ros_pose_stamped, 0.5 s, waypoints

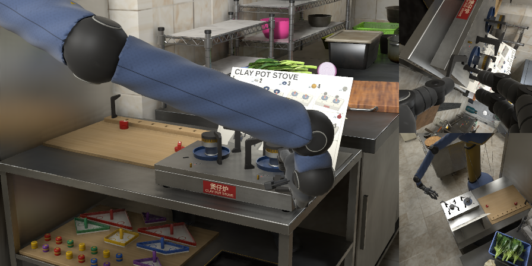R 58 -1071 917, 93 6 -35, 34 19 92, 32, tips 0 -28 177, 15 27 178, -15 26 178. Base. Camera -1323 -909 1450, 96 4 -29, 4 -100 -2
pose: {position: {x: 0.0578, y: -1.0707, z: 0.9174}, orientation: {x: 0.511, y: 0.645, z: 0.379, w: 0.424}}
gripper: {position: 0.0321}
thumb: {thumb_x: 0.0000, thumb_y: -0.0283, thumb_z: 0.1768}
index: {index_x: 0.0152, index_y: 0.0266, index_z: 0.1781}
middle: {middle_x: -0.0152, middle_y: 0.0261, middle_z: 0.1783}
base: {forward: 0.0000, left: 0.0000, turn_left: 0.000}

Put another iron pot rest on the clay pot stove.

pose: {position: {x: 0.0462, y: -1.0587, z: 0.8789}, orientation: {x: 0.543, y: 0.523, z: 0.454, w: 0.475}}
gripper: {position: 0.0324}
thumb: {thumb_x: 0.0000, thumb_y: -0.0286, thumb_z: 0.1768}
index: {index_x: 0.0152, index_y: 0.0259, index_z: 0.1782}
middle: {middle_x: -0.0152, middle_y: 0.0260, middle_z: 0.1781}
